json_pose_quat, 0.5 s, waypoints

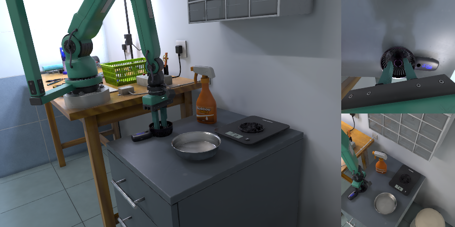R 296 -39 35, 0 0 -100, -49 -87 0, 29. Camera 535 -924 383, -21 93 -32, 98 19 -8
{"arm": {"position": [0.296, -0.039, 0.035], "rotation": [0.000, 0.967, -0.256, 0.000], "gripper": 0.029}}

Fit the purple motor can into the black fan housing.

{"arm": {"position": [0.296, -0.039, 0.042], "gripper": 0.013}}
